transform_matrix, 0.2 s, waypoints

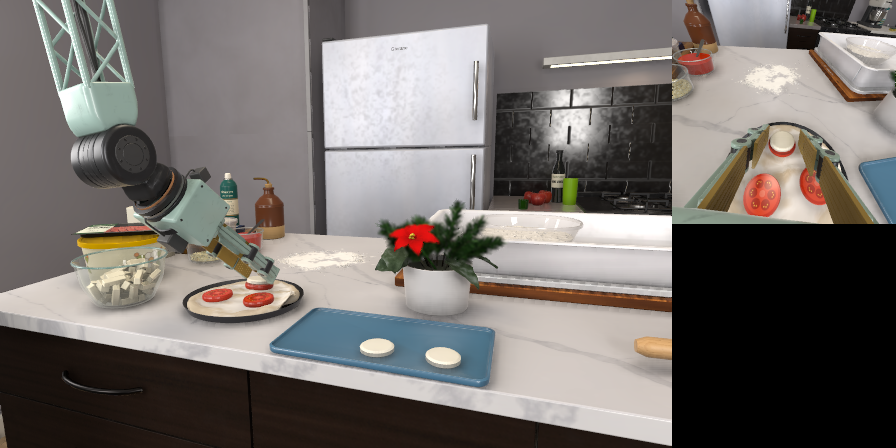R 590 -529 55, 73 -21 -66, -27 -96 0, 58. Base. Camera -153 -986 286, 92 35 -17, 36 -93 -2
matrix: 0.631 -0.274 0.726 0.590 -0.181 -0.962 -0.206 -0.529 0.754 -0.002 -0.656 0.055; gripper: 0.058
base: 0.000 0.000 0.000

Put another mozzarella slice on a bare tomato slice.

matrix: 0.631 -0.274 0.726 0.567 -0.181 -0.962 -0.206 -0.545 0.754 -0.002 -0.656 0.084
